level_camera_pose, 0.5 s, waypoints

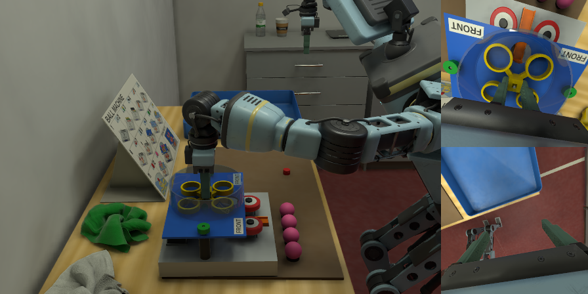R 324 437 1832, 0 100 0, 16 0 99, 110. L -52 576 986, 0 100 1, -2 1 -100, 26. Base. Camera 728, -1 42 91, 100 3 0
R581609708500600500516500599110 L487644496500600501498501400026 B500500500

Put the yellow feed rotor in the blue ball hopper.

L487645496500600500498500400041
